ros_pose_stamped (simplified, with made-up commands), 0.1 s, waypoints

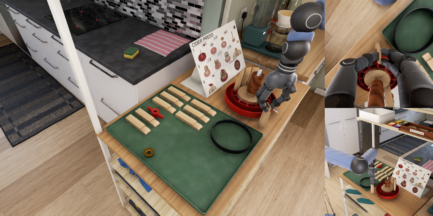R 597 -420 135, -1 0 -100, 52 85 -1, 5, tips 0 -14 176, 15 12 178, -15 14 178. Base. Camera 295 295 736, 61 -38 -69, -53 -85 -1
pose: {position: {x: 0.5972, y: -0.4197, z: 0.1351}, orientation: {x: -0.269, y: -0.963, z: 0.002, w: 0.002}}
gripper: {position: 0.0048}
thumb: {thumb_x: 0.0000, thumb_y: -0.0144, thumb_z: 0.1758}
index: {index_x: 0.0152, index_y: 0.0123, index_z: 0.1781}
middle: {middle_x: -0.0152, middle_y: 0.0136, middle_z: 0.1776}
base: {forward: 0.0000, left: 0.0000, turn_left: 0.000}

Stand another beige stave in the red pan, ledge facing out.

pose: {position: {x: 0.5967, y: -0.4200, z: 0.1454}, orientation: {x: -0.269, y: -0.963, z: 0.002, w: 0.002}}
gripper: {position: 0.0000}
thumb: {thumb_x: 0.0000, thumb_y: -0.0019, thumb_z: 0.1706}
index: {index_x: 0.0152, index_y: 0.0023, index_z: 0.1737}
middle: {middle_x: -0.0152, middle_y: 0.0052, middle_z: 0.1740}
base: {forward: 0.0001, left: 0.0000, turn_left: 0.001}
